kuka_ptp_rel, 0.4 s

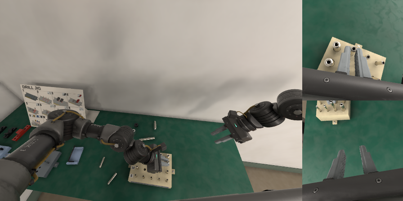R joints 101 80 -120 127 -48 15 -133, 350 -330 210, 0 58 -82, 100 0 0, 30. L joints 62 13 -106 117 -33 -34 75, 293 -95 92, -3 -66 -75, -100 4 0, 11. Torso joints 851. Base. Camera 130 -7 727, 68 -5 -73, -8 -100 0

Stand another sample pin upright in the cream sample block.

L: PTP_REL {A1 -1.14, A2 0.20, A3 -0.26, A4 -1.20, A5 1.05, A6 0.25, A7 -1.95}
L: GRIP(0.0)
